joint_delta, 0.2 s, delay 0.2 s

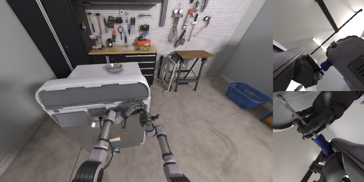R joints 36 -6 47 163 -99 83, 560 -88 964, -6 -43 90, -2 90 43, 15, tips 5 9 123, 21 40 66, 5 38 68, -11 35 61, -26 35 58. L joints 46 -5 47 122 -77 -95, 639 -57 904, 18 -98 -3, -1 3 -100, 0, tips 14 -46 122, 21 -50 125, 5 -48 124, -11 -48 122, -30 -56 109. Torso joints 262. Base. Head 0 40. Camera 244 0 1385, 77 0 -64, 0 -100 0

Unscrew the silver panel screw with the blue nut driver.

R516506482503482469485t511547492i500502495m500501490r500503494l500502493 L502508501505499501501t507465477i498522488m500509493r500506497l499501500 B500500500
